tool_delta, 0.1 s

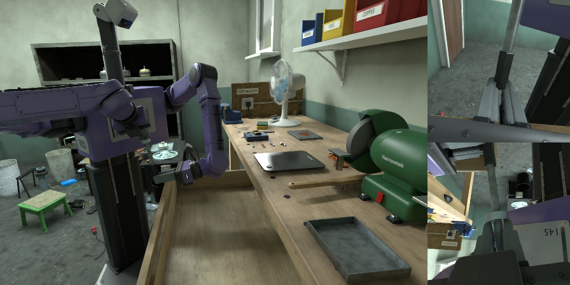R -241 186 706, 4 65 76, -97 21 -12, 17. L -209 344 702, -98 18 -5, -4 4 100, 10. Camera 501, -1 30 95, 100 4 0

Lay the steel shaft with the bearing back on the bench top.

R509501510499503500500 L510499502500503501490
